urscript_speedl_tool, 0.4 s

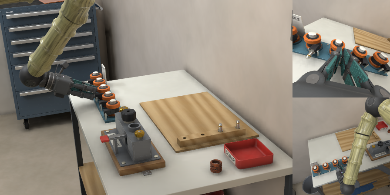R -250 634 1647, 86 43 26, 29 0 -96, 10. Camera 686, -2 38 93, 100 6 0

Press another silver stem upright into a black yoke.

speedl(in_tool([-0.001, 0.000, 0.002, 0.00, 0.00, 0.00]), a=5)
rq_move(196)
